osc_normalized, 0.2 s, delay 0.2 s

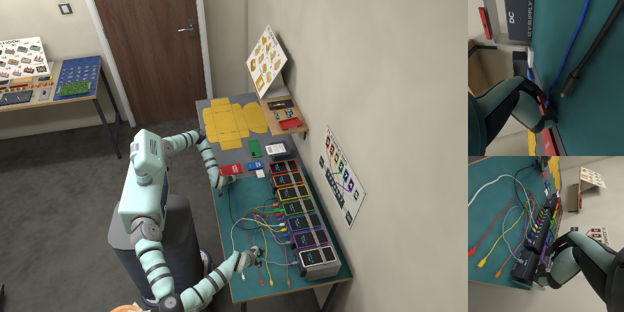R 530 -267 225, 56 -11 -82, 20 98 0, 11, tips 15 23 91, 14 56 92, 6 37 63. L 379 354 2, -17 59 -79, -94 -33 -4, 3, tips 15 -25 90, 16 -46 92, 5 -36 60. Base. Camera 446 -914 1635, -2 67 -75, 100 -1 -3

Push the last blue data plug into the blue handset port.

[0.000, 0.002, 0.000, 0.000, 0.000, 0.000, 0.74, 0.000, 0.000, 0.000, 0.000, 0.000, 0.000, 0.000, 0.000, 0.000, 0.011, -0.008, 0.066, -0.001, 0.002, -0.049, 1.00, -0.005, 0.038, 0.019, -0.007, -0.021, 0.026, 0.000, 0.000, -0.009, 0.000, 0.000, 0.000]
